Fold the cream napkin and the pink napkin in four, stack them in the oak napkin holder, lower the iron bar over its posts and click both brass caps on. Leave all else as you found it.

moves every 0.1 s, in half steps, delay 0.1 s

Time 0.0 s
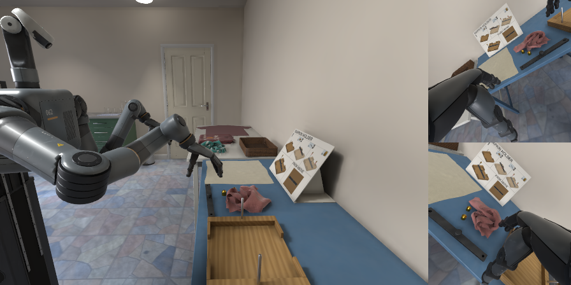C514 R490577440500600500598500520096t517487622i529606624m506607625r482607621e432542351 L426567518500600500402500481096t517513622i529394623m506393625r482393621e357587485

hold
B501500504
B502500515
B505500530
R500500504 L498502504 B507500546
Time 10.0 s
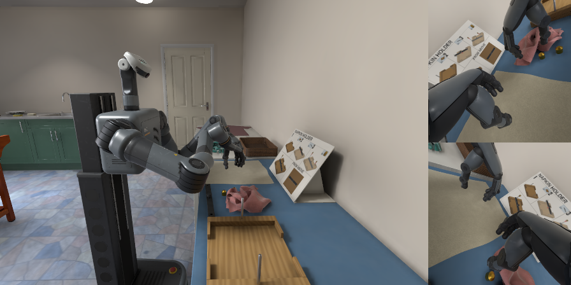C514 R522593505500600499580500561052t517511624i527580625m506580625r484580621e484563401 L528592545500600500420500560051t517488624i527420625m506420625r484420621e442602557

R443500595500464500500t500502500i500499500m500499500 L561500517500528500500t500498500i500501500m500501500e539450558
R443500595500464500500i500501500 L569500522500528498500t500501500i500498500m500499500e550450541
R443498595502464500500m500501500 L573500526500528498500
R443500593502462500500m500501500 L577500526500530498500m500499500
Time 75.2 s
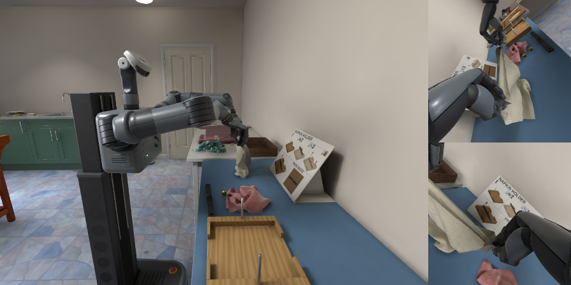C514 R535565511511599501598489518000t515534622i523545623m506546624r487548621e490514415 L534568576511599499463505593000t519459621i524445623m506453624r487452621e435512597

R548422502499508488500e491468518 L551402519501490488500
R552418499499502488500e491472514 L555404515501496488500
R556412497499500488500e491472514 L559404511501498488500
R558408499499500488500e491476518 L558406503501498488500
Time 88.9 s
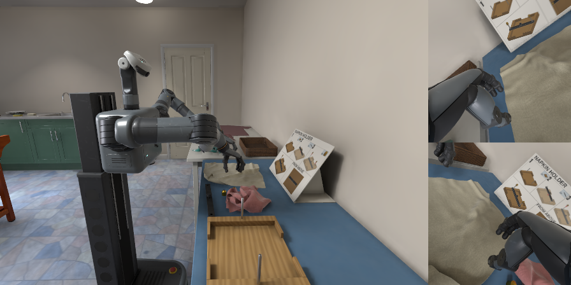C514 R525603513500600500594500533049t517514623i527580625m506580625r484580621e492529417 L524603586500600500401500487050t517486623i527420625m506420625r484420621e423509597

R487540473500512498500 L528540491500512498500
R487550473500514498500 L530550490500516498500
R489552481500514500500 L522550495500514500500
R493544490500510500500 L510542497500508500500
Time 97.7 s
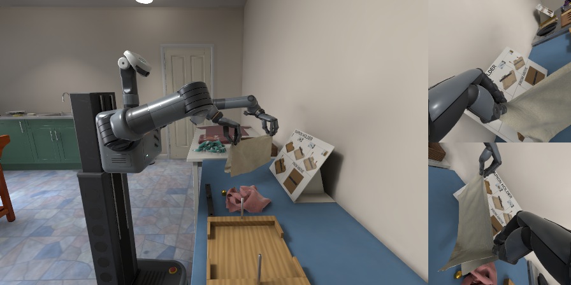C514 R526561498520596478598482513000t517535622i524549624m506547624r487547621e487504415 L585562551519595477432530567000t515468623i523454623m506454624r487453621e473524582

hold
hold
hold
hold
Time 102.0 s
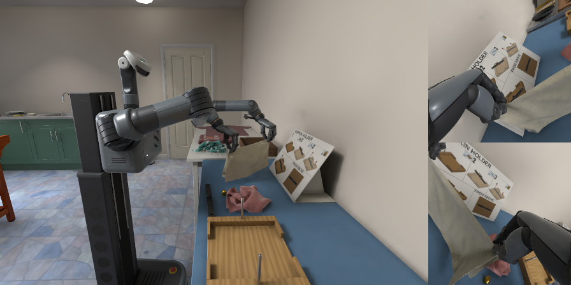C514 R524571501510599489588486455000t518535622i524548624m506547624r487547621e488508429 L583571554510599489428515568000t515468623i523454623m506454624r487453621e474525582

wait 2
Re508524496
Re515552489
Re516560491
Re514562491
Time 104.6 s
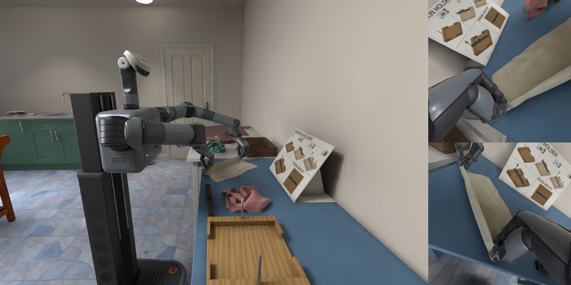C514 R489613544493599507599508486000t518535622i524548624m506547624r487547621e481544456 L548613597493600507427490568000t515468623i523454623m506454624r487453621e456530594

R496504498502498502500
L500498502502500500500
hold
hold
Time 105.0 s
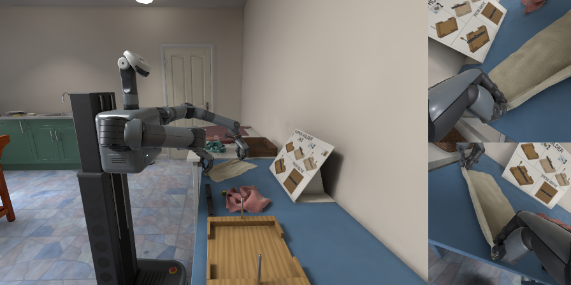C514 R489615545492599509599509487000t518535622i524548624m506547624r487547621e481546455 L547615597492599508428488568000t515468623i523454623m506454624r487453621e456531594

Rt503527489 L498498508
R498500498t502519493i499490495m500500498r499507501e502488500 L493496512t504479492i499507496m500500498r499493501
Rt500496501i501513502m500520502r498524503 L491496514t502502500i501484503m500479503r498480502
R498498500t499474502i503531502m500539503r497534502 L491496514t501523502i503464502m500460503r497464500
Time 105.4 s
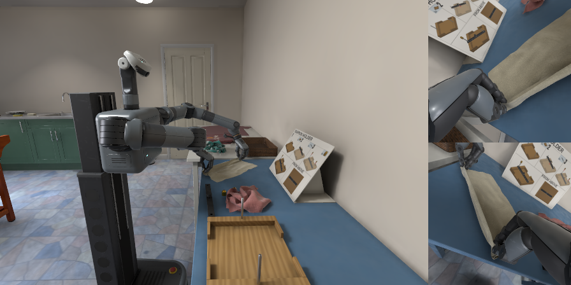C514 R489615545492599509599510487000t518536622i524549625m506547624r487549621e481545455 L546615598492599509428488568000t515467623i523453624m506453624r487452621e455531594

Rt499467501i503535499m500533501r497532499e500492502 L491498513t501530502i504460501m500468501r497469500
Rt499474500m500518498r498518497 L489498511t500524501i502475499m500483498r498483498
R502498498t500489499i501513498m500508497r499508498e502488500 L489496511i501489498m500492497r499491498
R500492498e502484502 L491492511i500498499
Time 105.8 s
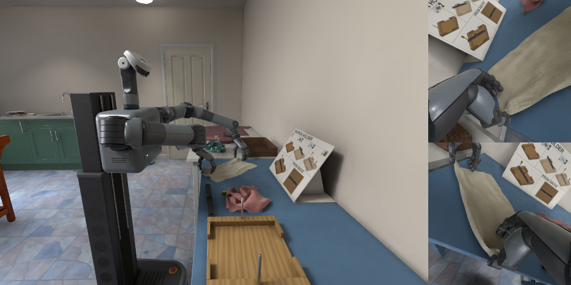C514 R488615545491599509599510487057t517509624i527583625m506582626r484584622e481543456 L544615601492599509428488568058t517491624i527415625m506417626r484417622e454530595

R498474502500490500500i500501500e506468498 L492476508
R494456504500480500500e510448493 L494456506m500499500r500499500
R494450504500472498500e512436491 L494450504500498500500
R496458504500468498500e509440486 L492456502500492500500
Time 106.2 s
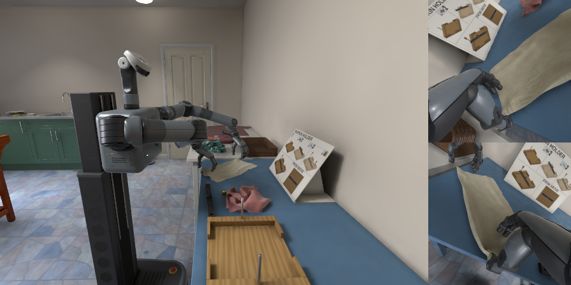C514 R488610545491599509599510494064t517506623i527587624m506587624r484587621e482537455 L543610603492599509428488568064t517494624i527413625m506413624r484413621e451528596

R502476504500466500500e509460482 L492474498498482498500t500499500
R506492504500468498500 L490492497498470496500
R514500501500470498500 L486502495498464496500
R518500503502470498500 L484500491498464496500
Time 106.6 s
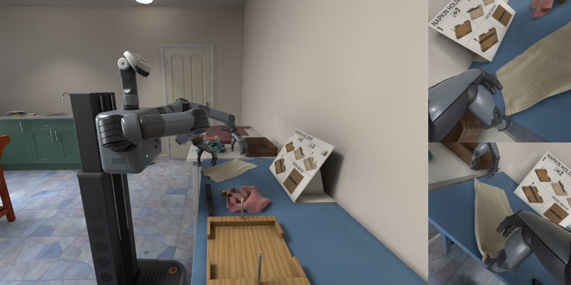C514 R488604546491599506598508518064t517506623i527587624m506587624r484587621e484528452 L541604603493599507419490558064t517494624i527413625m506413624r484413621e446523597

R524500505502470498500e513508473 L479500485496464496500
R530500504502470496500e511512477 L477500483496464496500
R536500506502470496500 L475500481498464496500
R540500508502470496500 L473500477498464496500
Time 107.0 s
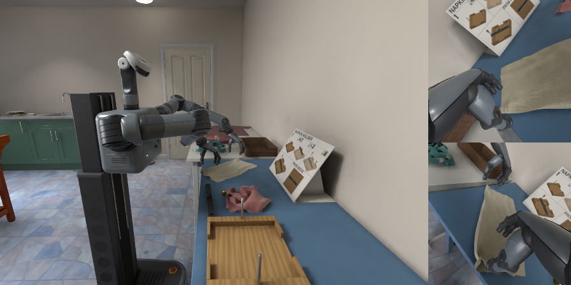C514 R493604547491600505592506540064t517506623i527587624m506587624r484587621e486529447 L537604601494600503406493534064t517493624i527413625m506413624r484413621e438518598

R547500510502470498500 L468502472496464496500
R551500509502470498500 L466500468496464496500
R559500509502470498500 L464502464496464496500
R563500511502470496500 L462502462496464496500
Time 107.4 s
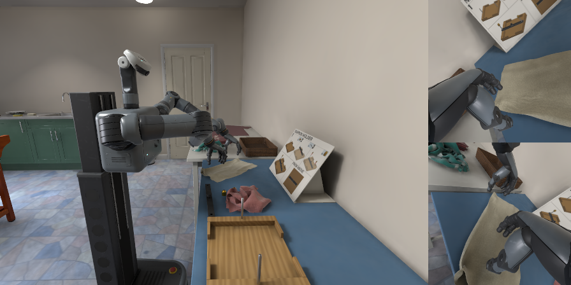C514 R503604549492600504580504559064t517506624i527587624m506587624r484587621e488530444 L530604595496600500400496508064t517493624i527413625m506413624r484413621e429512598

R569502512502470496500 L460502458496464496500
R573502514500470496500 L458502454496464496500e468490494
R579502514500470496500e489510525 L455502452496464496500e472492493
R579502514502470496500e484520533 L455502450498464496500
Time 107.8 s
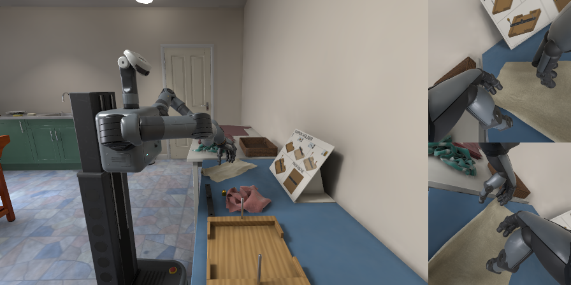C514 R518605551494600502565502576064t517506624i527587624m506587624r484587621e487532446 L522605587499600497402498482064t517493624i527413625m506413624r484413621e423508596

R571500512502476496500e482526537 L462502458498470498500
R552502507500482498500 L474500467498480498500
R528500505500490498500 L485502483498490498500
hold
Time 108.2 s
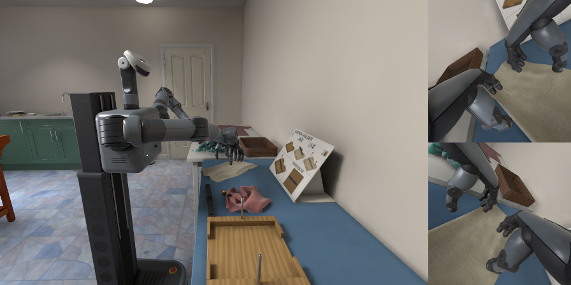C514 R532605554495600502551501586064t517506624i527587624m506587624r484587621e483537453 L514605578502600496408500461064t517493624i527413625m506413624r484413621e419507595

hold
hold
R500518494500498500500 L498518492500498500500
R499538488502496500500 L495536484500496500500
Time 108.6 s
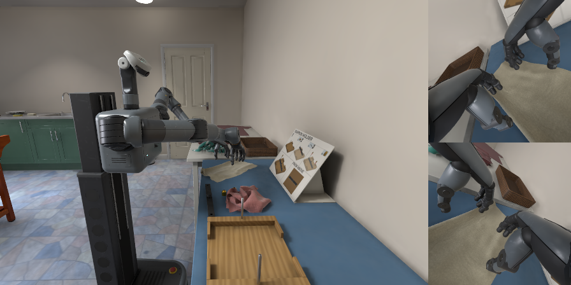C514 R533605554495600502549500587064t517506624i527587624m506587624r484587621e483537454 L513605577503600495408501460064t517493624i527413625m506413624r484413621e419507595

R499546490 L495546486500496500500
R500544492500498498500 L498544492500496500500
R498538496500498498500 L498538496
R498532500 L498532498
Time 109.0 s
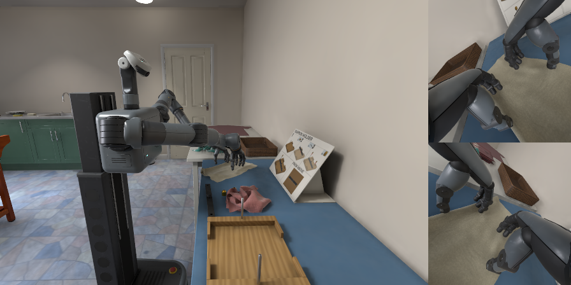C514 R534614552496600503547500588064t517506624i527587624m506587624r484587621e483542453 L512614574503600496410501457064t517493624i527413625m506413624r484413621e424511597

R500528500 L498528500
R500524500 L500524500
R500516500 L498518500
R500516500 L498518500500500500500
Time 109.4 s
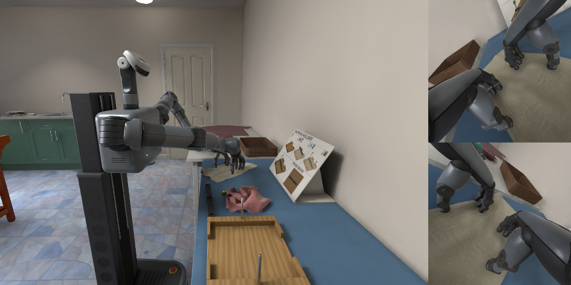C514 R533619552496600503547499588064t517506623i527587624m506587624r484587621e481546455 L512619574503600496410501457064t516494624i527413625m506413624r484413621e427514598

Rm500500501
Lt501500500
Rt500504500i500496500m500497501r500497500 Lt501498500i500503500m500503501r500503500
Rt500506500i499494500m500495500r500495500 Lt501495500i499506500m500505500r500505500
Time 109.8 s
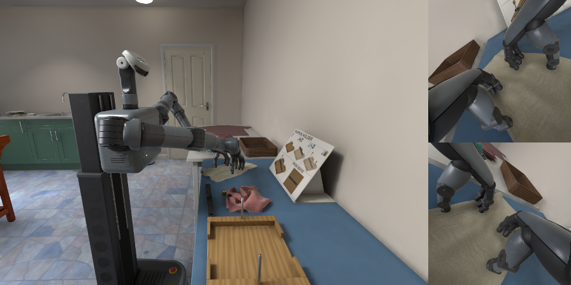C514 R533619552497600503547499588064t516507623i527587624m506587624r484587621e481546455 L512619574503600496410501457064t516493624i527413625m506413624r484413621e427514598

hold
Ri499494500m500495500r500495500 Lt501494500i499505500m500505500r500505500
Rt501506500i500495500m500495500r500495500 Lt501494500i500505500m500505500r500505500
Ri500495500r500495500 Li500505500r500505500
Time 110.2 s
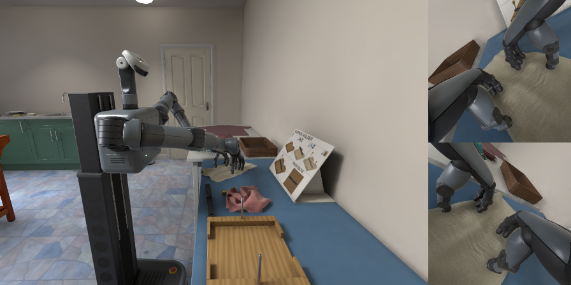C514 R533619552497600503547499588058t516508623i527581624m506584624r484582621e481546455 L512619574503600496410501457058t516492623i527419625m506416624r484417621e427514598

Ri500495500m500495500r500495500 Li500505500r500505500
Rt501506500i500495500r500495500 Lt501494501i500505500m500504501r500505500
Rt501507500i500496500m500496500r500495500 Lt501493501i500505500m500504501r500505500
Ri500496500m500496501r500494500 Li500505500r500505500
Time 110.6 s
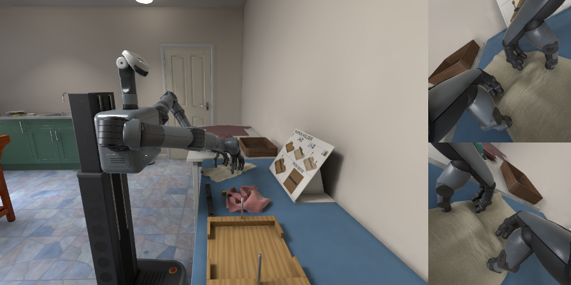C514 R533619552497600502547499588052t516509623i526574624m506580624r485575621e481546455 L512619574503600496409501458053t516492623i526425625m506419624r485424621e427514598

Ri500496500m500496501r501494500 Lt501499500i500505500m500505500r500505500
Rt500507501i500496500m500496501r500494500 Li500505500m500505500r500505500
Ri500496500m500496500r501494500 Li500505500r500505500
Rt500507500i500496500m500495500r501494500 Li500505500m500504500r500505500
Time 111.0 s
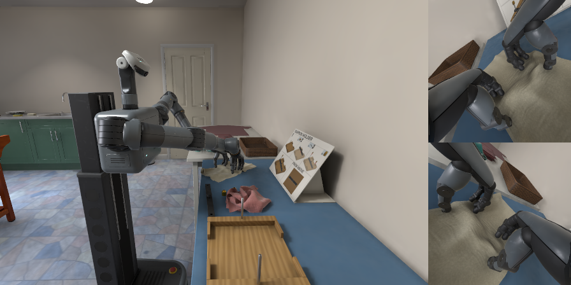C514 R533619552497600503547499588045t517511623i526570624m506577624r486568621e481546455 L512619574503600496409501458049t516492623i525432625m506422624r485430621e427514598

Ri500496500m500495500r501494500 Li500505500m500504500r500505500
Rt500507500i500496500r501494500 Li500505500m500504500r500505500
Rt500501500i500496500m500496500r501494500 Li500505500m500504500r500505500
Ri500496500m500496500r501494500 Li500505500m500504500r500505500
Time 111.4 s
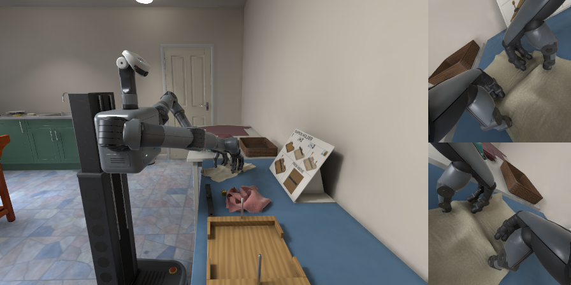C514 R533619552496600502547500588039t516513624i525565625m506573624r486561621e481546455 L512619574503600496409501458045t516493623i525437625m506425624r486436621e427514598

Ri500495500m500496500r501494500 Li499505500m500504501r500505500
Ri500495500m500496500r501494499 Li499506500m500504501r500505500
Ri500495500m500496500r501494499 Li499506499m500504500r500505500
Ri500495500m500496501r501494500 Li499507499m500505500r500505500
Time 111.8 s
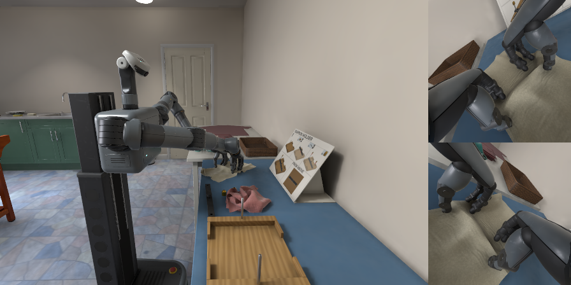C514 R533619552496600503547499588036t516513623i525560625m506570624r487554621e481546455 L512619574504600496409502458041t515493623i525442625m506429624r486442621e427514598

Rt501502500i499494500m500496501 Li499507499m500505500r500505500
Ri499494500m500496500 Lr500505500
Ri499493499m500501500 Li500505499m500499500r500505500
Ri499493498m500501500 Lt502487500m500501500r500498500
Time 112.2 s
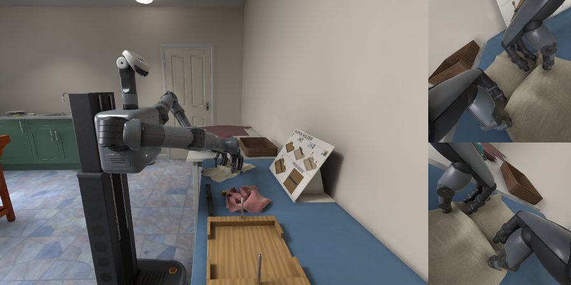C514 R533619552497600503547499588032t516512623i524555626m506566625r487548621e481546455 L512619574504600496409502458036t515493623i524449625m506433624r487448621e427514598

Rt502518498i499492497m500497499r500505500 Lt503474497i499509496m500505499
Rt503529495i499488494m500492498 Lt504462493i499515493m500510498r500497500
Rt504538490i499485492m500489497 Lt504462491i499516493m500511497r500501500
Rt503530491i499486494m500490498r500500499 Lt503474492i499512494m500510498r500504500
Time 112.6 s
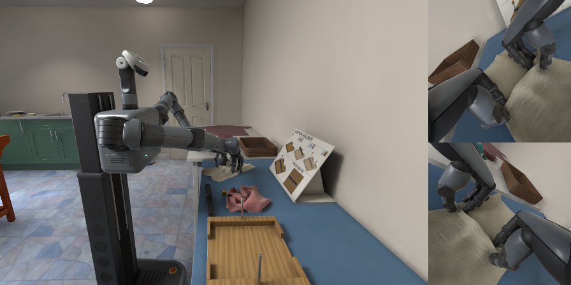C514 R533619552496600503547499588014t517524622i523545622m506564624r487551621e481546455 L512619573503600496409501458011t517475622i523458621m506436623r487447621e427514598

Rt503525491i499485493m500492498r500497500 Lt503476492i499514493m500509498r500505500
Rt503524491m500494499r500496500 Lt503475491m500507499
Rt504525490i499483491m500495499r500496500 Lt503474491m500506499
Rt504526490m500495499 Lm500506498
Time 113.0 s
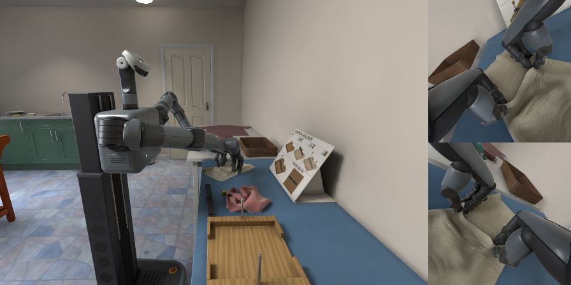C514 R533619552496600503547499588001t516533621i523546623m506554621r487550621e481546455 L512619573504600496410501457002t517470622i523456623m506446622r487451621e427514598

Lt504473490m500506498
Rt504526490m500495499 Lt504473490m500506498
Rt504527489
Lt504473490
Rm500495498 Lt504472490m500506498
hold
Lt504472489
R504510500 L502512506m500507497
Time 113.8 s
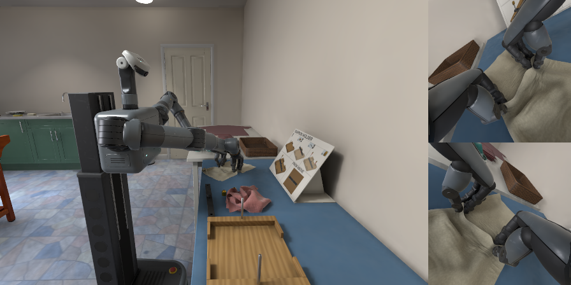C514 R533619552497600503547499588000t516533622i523547624m506552622r487548621e481546455 L512619573504600496410502457000t517468622i523454623m506448623r487452621e427514598

R504486500 L502488506
R504458500498500502500e513466489 L502460506500500502500
R502432502m500495498e513452489 L502432502500500502500
R498418500e513452489 L500420498
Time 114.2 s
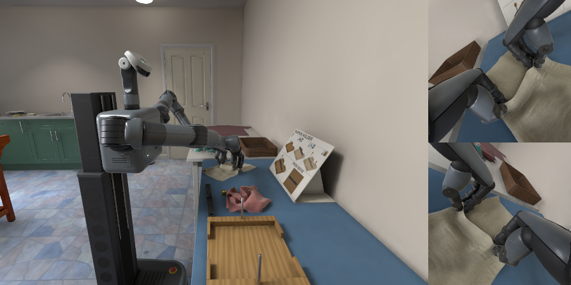C514 R534614552495600502547500588000t516534622i524547624m506552623r487548621e483543453 L512614575502600495410500457000t517468622i523454624m506449623r487452621e424512598

R496424498t504527489e511458487 L500424496
R498442500 L502442498
R500470502 L502468500
R500492502m500494497
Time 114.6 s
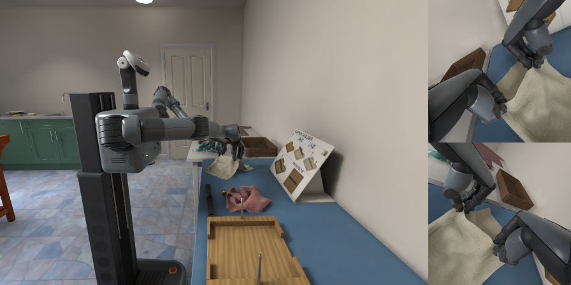C514 R533599552496600502547500588000t516534622i524548624m506552623r487548621e485534451 L512599574502600496410500457000t517468622i523454624m506449623r487452621e417505594

hold
hold
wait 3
R500502500
hold
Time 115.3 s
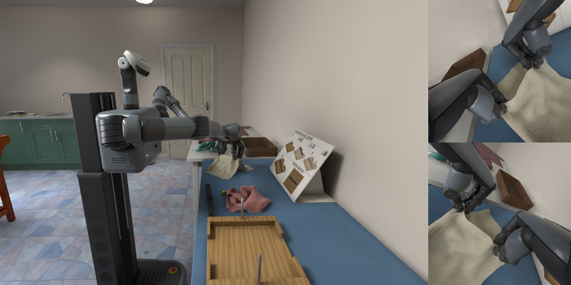C514 R533599553495600502547500588000t516534622i524548624m506552623r487548621e485534451 L512599574502600496410500457000t517468622i523454624m506449623r487452621e416505594

hold
hold
R500496500 L502496500
R508476498500504500500 L514476499500506498500
R516452495502510498500 L526452501502510498500
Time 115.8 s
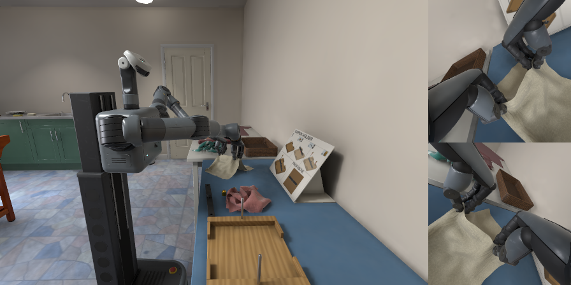C514 R533599553495600502547500588000t516534622i524548624m506552623r487548621e485534451 L512599574502600495410500457000t517468622i523454624m506449623r487452621e416505594

R519432489504514498500 L534432496502512498500
R519422485504514498500e507452478 L536422492502514496500
R521414479504514498500e507446476 L531414488502514494500
R517410477504512498500 L527410485502512496500e486500499
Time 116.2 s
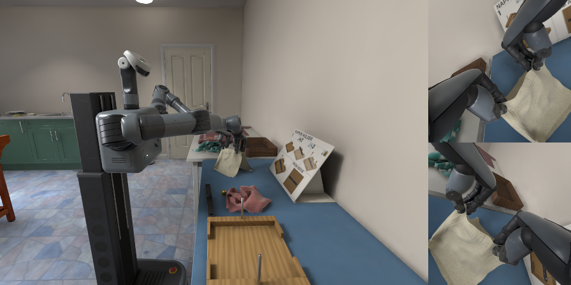C514 R537586551497600505554498584000t516534622i524548624m506552623r487548621e486526447 L519586573504600496406502465000t517468622i523454624m506449623r487452621e414503593

R515410471504510498500 L523408477502510496500e490504501
R514414463504510498500 L522412469502510494500e498504502
R517428441504514496500 L525430449502514494500e514508507
R518448419506518496500 L532450428502518492500
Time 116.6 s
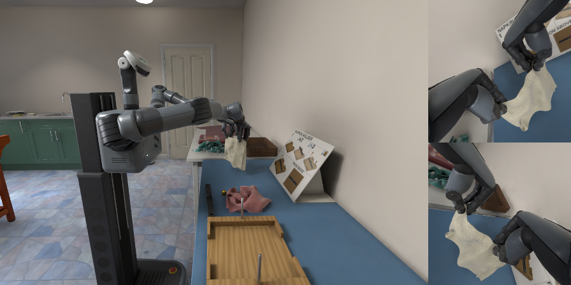C514 R541567545500600508561494579000t516534622i524548624m506552623r487548621e487515440 L525567569508600496404506473000t517468622i523454624m506449623r487452621e412503593

R519468401506518496500 L535470410502518492500
R518482391504518496500 L537480400502518494500
R518488389502518496500e491478400 L535486396500518494500
R516488389502516496500e485480405 L533488396498516494500
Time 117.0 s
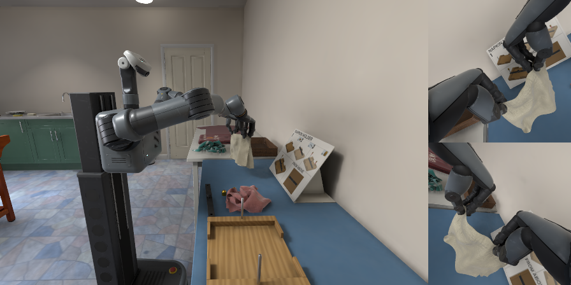C514 R544559528505599511570489571000t516534622i524548624m506552623r487548621e488508419 L531559554512599496402511484000t516468622i523454624m506449623r487452621e423507596

R514490389502514498500e479486407 L531488396500516494500
R514492389502514498500e475492411 L531490394500516494500
R516494389502514498500e469498411 L530492392500514496500
R516494389502514498500e466500418 L530494392500514496500
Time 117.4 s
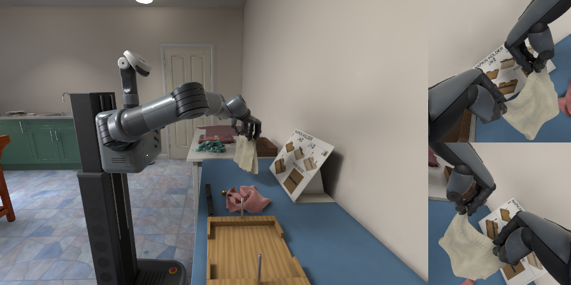C514 R548556501509599512578485561000t516534622i524548624m506552623r487548621e484505399 L539556528515599494401515498000t516468622i523454624m506449623r487452621e442514596

R516496389502514498500e462502422 L530494392500514494500
R514496389500512496500e458500428 L529496394500512494500
R514496389500512496500e454502430 L527496394498512496500
R514496389502514498500e451504434 L526496392498514496500
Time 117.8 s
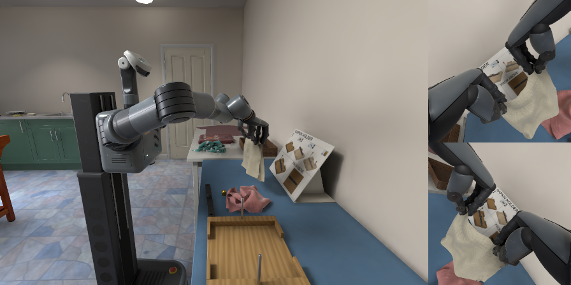C514 R551555477513598513583482552000t516534622i524548624m506552623r487548621e475505382 L545555505518598493402518508000t516468622i523454624m506449623r487452621e464521588

R514496389502514498500e449504441 L526496392500514494500
R514496389502512498500e447506445 L526496392500514494500
R514496389502512496500e447506451 L524498393500514494500
R514498389502514496500e448506457 L524498393500514494500
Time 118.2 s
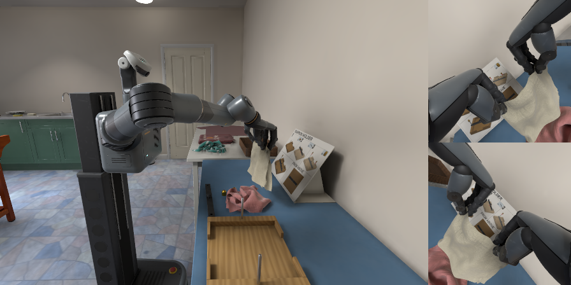C514 R554554454517598513587479544000t516534622i524548624m506552623r487548621e464507368 L551554482520598491404521518000t516468622i523454624m506449623r487452621e481526574

R514500389502514498500e450506463 L524500393498514494500
R515500397502514498500e454506468 L521498399498514496500
R509500435e471502481 L513500437
R503500478 L505500480
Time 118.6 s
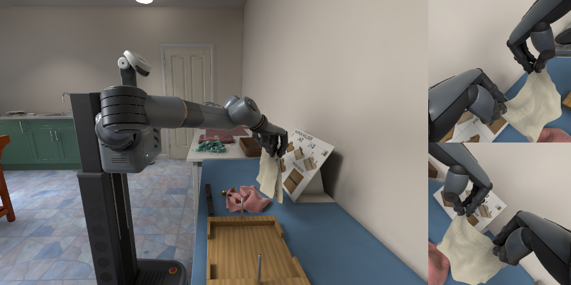C514 R557554430521597513591476534000t515534622i524548624m506552623r487548621e453508360 L556554459521597489407524527000t516468622i523454623m506449623r487452621e492527557

L500498504498500498500
L500498508
R498498504500502500500
hold
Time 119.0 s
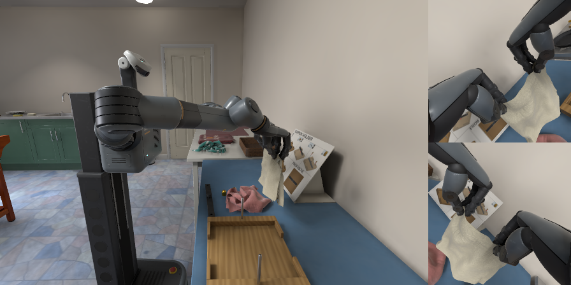C514 R557554427521597513591476533000t515534622i524548624m506552623r487548621e452508359 L557554456522597488407525528000t516468622i523454623m506449623r487452621e493527555

R500500498
L500500500
hold
hold
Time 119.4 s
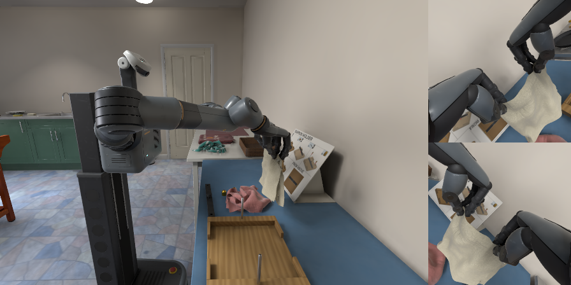C514 R557554427521597513591476532000t515534622i524548624m506552623r487548621e452508359 L557554456522597488407525528000t516468622i523454623m506449623r487452621e493527555

hold
hold
hold
R508502454500500498500 L510502455
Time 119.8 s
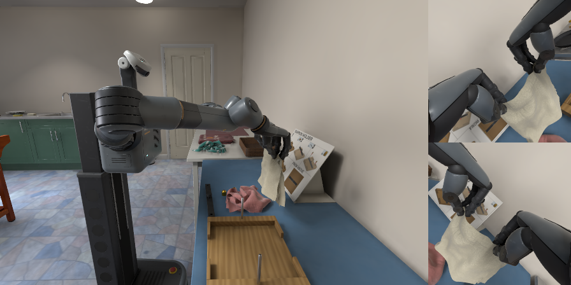C514 R557554427521597513591476532000t515534622i524548624m506552623r487548621e452508359 L557554456522597488407525528000t516468622i523454623m506449623r487452621e493527555

R515504409 L519504409500500498500e528496412
R520510383 L520510383e527494393
R520516381502500500500 L518512381
R518518389502500498500 L518516389
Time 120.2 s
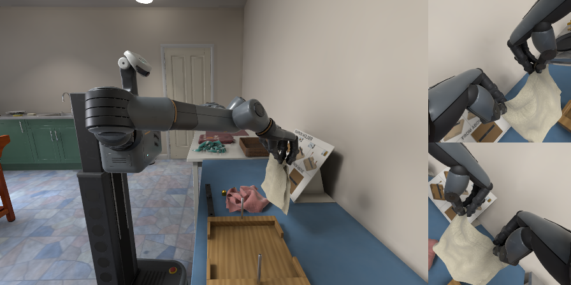C514 R560555412522597513591475533000t515534622i524548624m506552623r487548621e447509357 L560555441523597488407525528000t516468622i523454623m506449623r487452621e497527540

R519518397 L519520395498500496500
R516524395 L514528395e492510390
R513532397498500498500 L510534393e482510391
R498546414 L495546410e481516413
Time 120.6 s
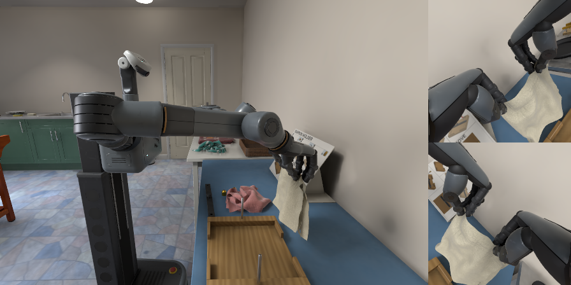C514 R564560389523596514591474532000t515534622i524548624m506552623r487548621e444511354 L564560418523596488408526528000t516468622i523454623m506449623r487452621e497529516

R479558437500500498500 L475558435
R454552462 L452554460498500496500
R433548479 L433550479
R425546484 L425546484
